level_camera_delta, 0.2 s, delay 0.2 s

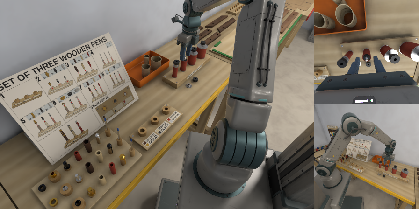R 160 519 810, 0 100 1, 64 -1 77, 41. Base. Camera 1495, 4 73 68, 100 -5 0

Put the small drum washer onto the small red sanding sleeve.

R517502440
